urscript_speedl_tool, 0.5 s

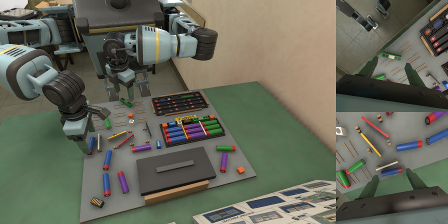R -247 487 354, 0 100 0, 11 0 -99, 75. L -168 474 577, 0 100 1, 78 0 -63, 74. Base. Camera 546, 2 71 71, 100 -3 0

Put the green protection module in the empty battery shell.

speedl(in_tool([0.000, 0.000, 0.000, 0.00, 0.00, 0.00]), a=5) # right
rq_move(81) # right
speedl(in_tool([0.004, -0.004, 0.048, -0.01, -0.01, 0.02]), a=5) # left
rq_move(83) # left
set_base([0.000, 0.000, 0.000])
